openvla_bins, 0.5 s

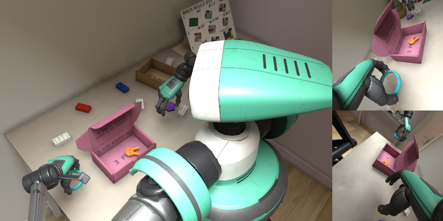R 15 -10 1158, -5 68 73, -78 43 -46, 65, tips 14 7 125, 24 87 126, 6 87 125, -10 40 66, -21 39 60. L -308 225 911, -4 67 74, 1 74 -67, 68, tips 17 -5 124, 24 -88 126, 6 -87 125, -10 -43 56, -22 -42 51. Base. Camera 945, 5 -69 -73

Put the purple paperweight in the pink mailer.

132 79 190 130 106 105 215 129 123 128 128 133 128 128 133 128 128 128 128 128 128 128 128 128 128 128 128 128 140 128 128 128 128 128 128 128 128 128 128 128 128 128 128 128 128 128 128
